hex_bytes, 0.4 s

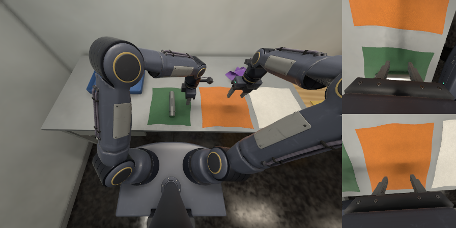R 351 507 371, 0 100 0, 100 0 0, 62. L 97 554 381, 0 100 0, -4 0 -100, 50. Base. Head 0 63. Camera 1489, 0 89 45, 100 0 0

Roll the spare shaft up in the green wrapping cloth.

8008008008008008006ED8CF7FE9B37F37EB7BD8C8800800800800800
